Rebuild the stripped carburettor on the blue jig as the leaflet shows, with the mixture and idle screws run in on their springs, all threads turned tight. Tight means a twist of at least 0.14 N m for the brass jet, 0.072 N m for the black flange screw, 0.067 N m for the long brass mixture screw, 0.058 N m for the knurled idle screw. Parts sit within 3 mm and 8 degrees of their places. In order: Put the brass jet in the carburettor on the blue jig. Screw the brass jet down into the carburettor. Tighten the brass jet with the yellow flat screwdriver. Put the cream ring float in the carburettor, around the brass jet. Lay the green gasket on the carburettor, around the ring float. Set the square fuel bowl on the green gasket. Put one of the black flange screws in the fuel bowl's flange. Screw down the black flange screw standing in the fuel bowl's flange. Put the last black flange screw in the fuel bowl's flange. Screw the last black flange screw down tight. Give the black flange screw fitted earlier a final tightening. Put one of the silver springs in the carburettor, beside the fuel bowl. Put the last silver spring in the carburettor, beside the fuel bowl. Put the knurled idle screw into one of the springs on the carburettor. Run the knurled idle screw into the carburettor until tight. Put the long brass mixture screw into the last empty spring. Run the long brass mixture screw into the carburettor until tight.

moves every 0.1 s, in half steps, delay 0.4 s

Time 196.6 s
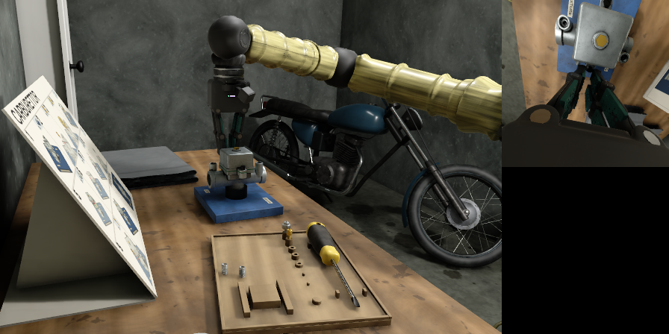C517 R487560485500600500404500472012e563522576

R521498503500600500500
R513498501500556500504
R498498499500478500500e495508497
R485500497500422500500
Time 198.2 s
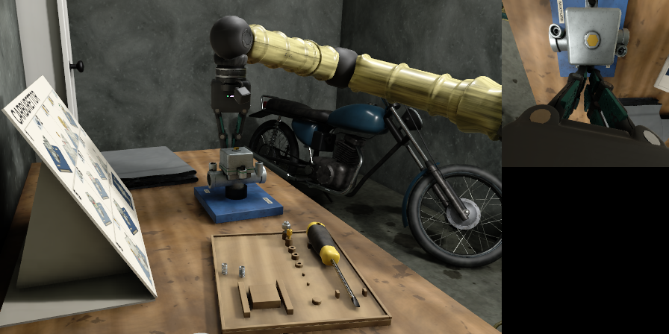C517 R488560485500600500400500498010e564522577

R502500500500516502500
R514498507500578500500
R520498507500600500500e515494513
R522498505500600500504e513498511
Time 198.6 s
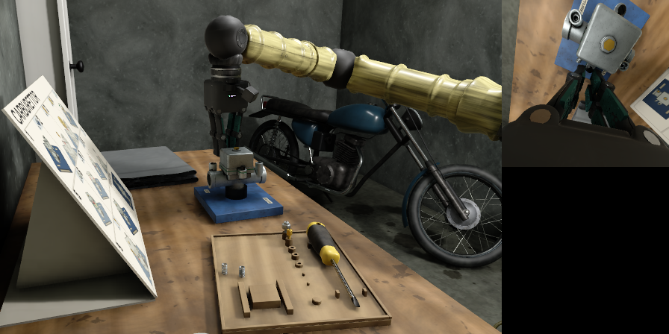C517 R485560484500600500418500443012e561523575

R511498502500542500500
R494498499500460500500
R485498495500412500500
R484498492502400500500e485508487
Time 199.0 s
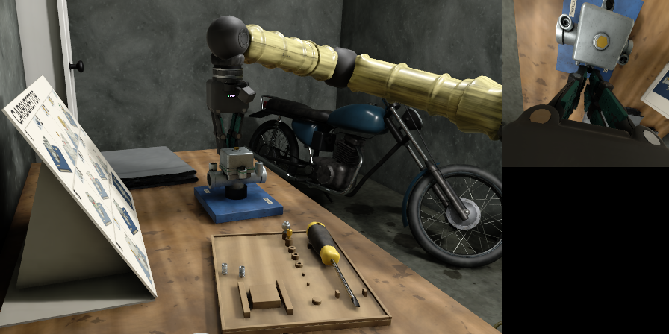C517 R487560484500600500405500468008e563522576

R486498491502412500495e485510487
R497500497500482500495
R512500505500560500490
R518500508500596500500
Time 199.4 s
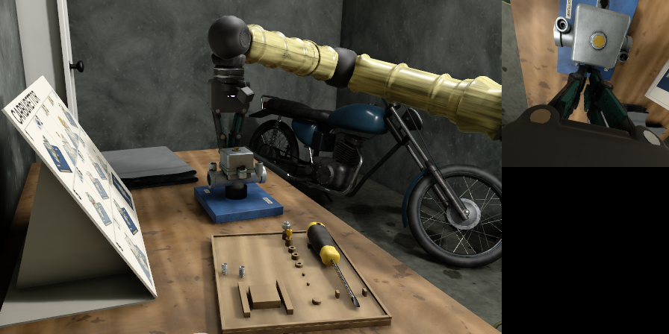C517 R487560485500600500403500475008e563522576

R522500505500600500500e513496511
R517500502500570500504
R500500500500494500500
R487500497500430500500
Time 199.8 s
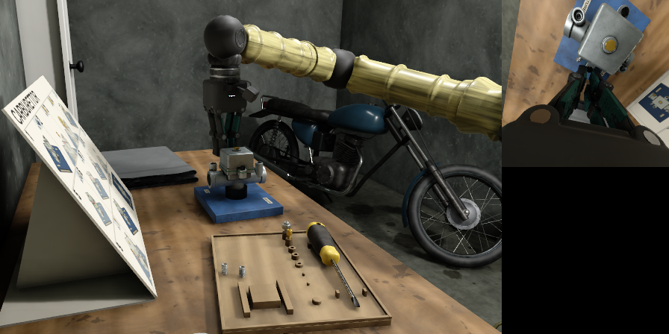C517 R486560484500600500412500453008e562522575

R482500492502402500500e485508487
R483500490502398500488e482510486
R492500494500450500500
R507500502500534500500
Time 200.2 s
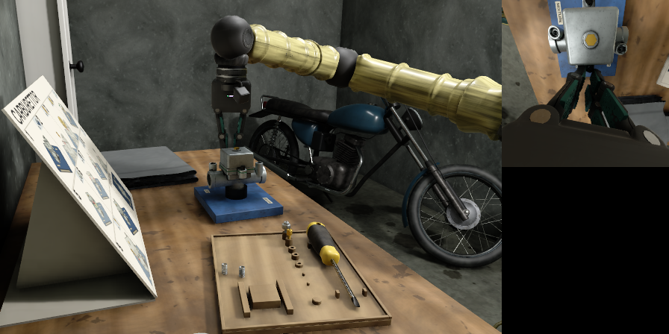C517 R488560485500600500400500490012e564522577

R516500508500586500500
R520500506500600500500e513498511
R519500504500592500504
R508498500500528498500
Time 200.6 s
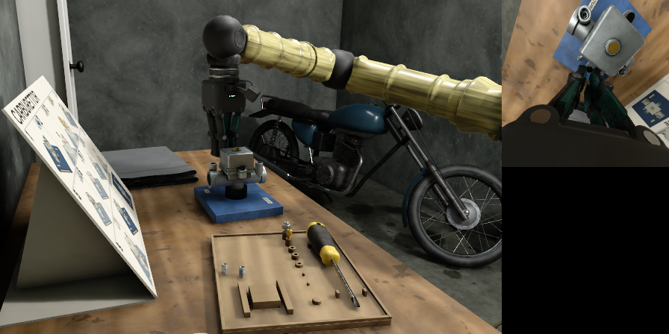C517 R485560484500600500423500436008e561523575

R493500498500450498500
R482500494502410500500
R481500490502398501500e485508487
R487498491500422500488e487510491
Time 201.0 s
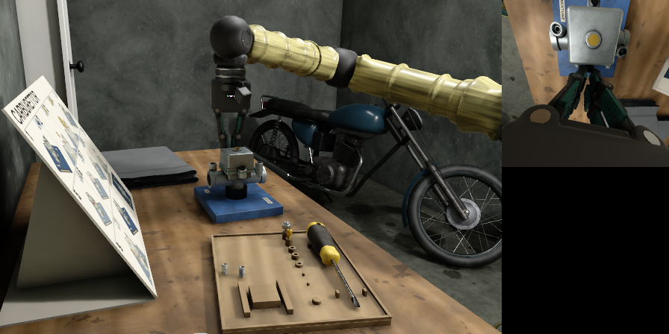C517 R488560485500600500401500488008e564522577

R500500500500500500500e500506502
R512500507500572500500
R520500507500598500500
R522500505500602500500
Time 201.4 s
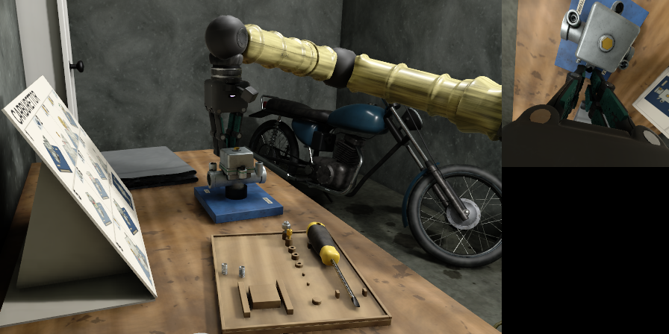C517 R486560484500600500411500454012e562523575

R513500501500556500504
R498500499500478500500e495508497
R487500497502422500500
R482500492502402500500
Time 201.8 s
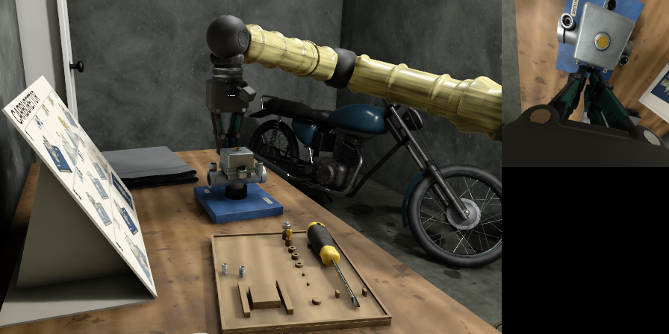C517 R487560485500600500404500473008e563522576

R483500490502402500488e485508487
R495498495500466500500
R509500504500548500500
R518498508500592500500
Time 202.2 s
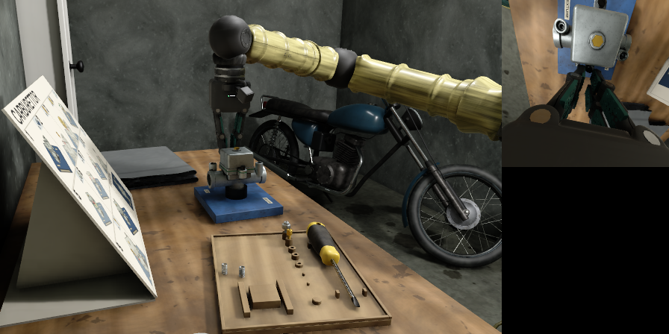C517 R487560485500600500405500470012e563522576

R520498506500602500500e516496515
R517498502500582500504
R504498499500510500500
R489500498500438500500
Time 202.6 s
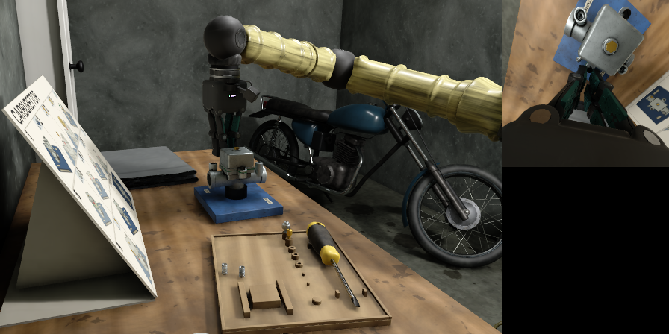C517 R486560484500600500414500449008e562523575

R482500494500404500500e487510491
R481500490502398500500e482512486
R490500492502436500488
R504500501500516500500
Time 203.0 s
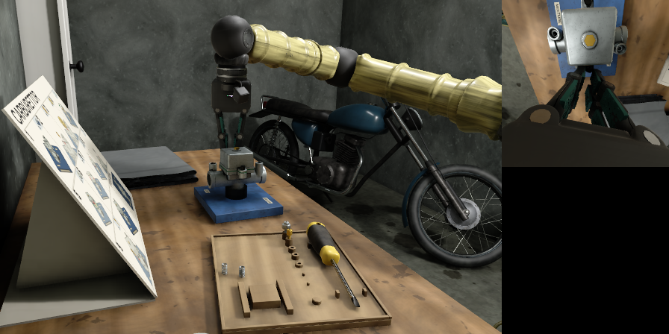C517 R488560485499600500400499493012e564522577

R516500506500578500500
R520500507500598500500
R521500503500598500504e513496511
R510500500500542498500
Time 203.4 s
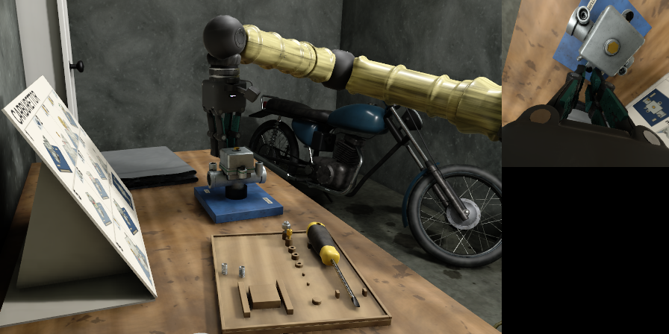C517 R485560484500600500423500436010e561523575

R494500499500462498500
R483500496502416500500
R484498492502402500500e485508487
R485500489500406500500e485510487
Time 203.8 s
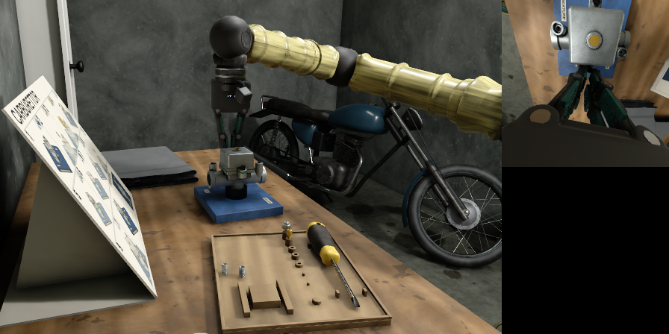C517 R488560485499600500400499495009e564522577

R490500492500440500500e490508492
hold
hold
hold
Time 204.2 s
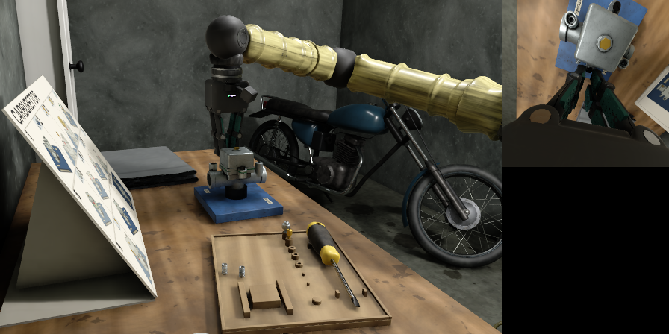C517 R486560484500600500414500449012e562523575

R507500504500542502488
R514500509500586502500
R518500508500600500500
R520500506498598499500e513498511
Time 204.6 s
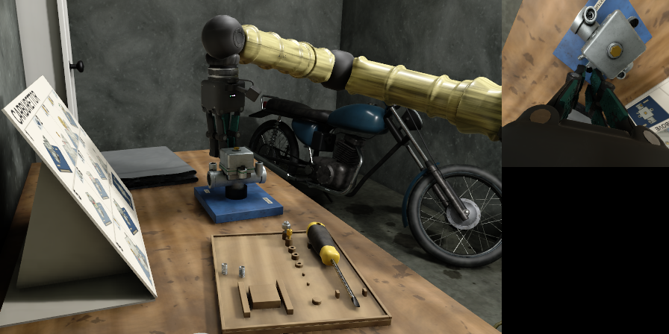C517 R485560483500600500430500428012e561524574

R515498503500568500504
R500498500500492500500
R487498497500428500500
R482498494502402500500e485512489
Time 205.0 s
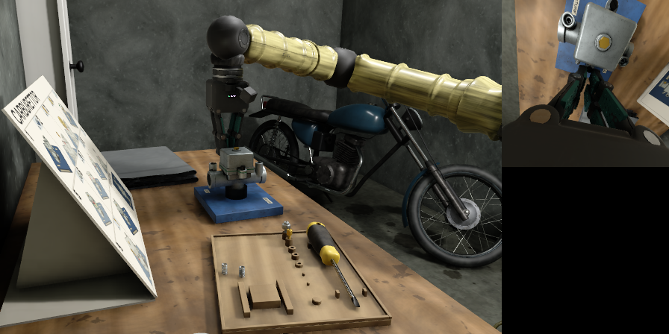C517 R487560485500600501404500471008e563522576

R483498490502398500492
R492498494500450500500
R507500502500534500500
R516500508500586502500
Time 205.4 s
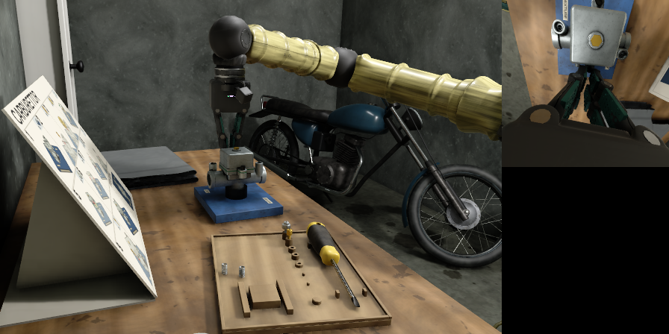C517 R487560485500600500404500474008e563522577

R520500507500600500500e515494513
R519500504500592498510e510496508
R506500501500526498504e502498501
R491498498500448500500
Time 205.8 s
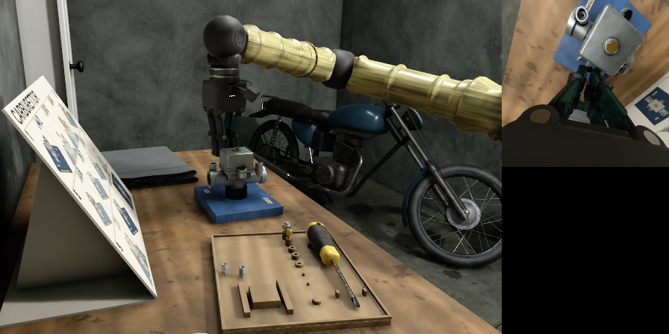C517 R485560484500600500416500446008e562523575

R482500494502408500500e487508491
R483500490502398500500e482510486
R487500491500424500488e487506489
R500498500500500500500e500502500
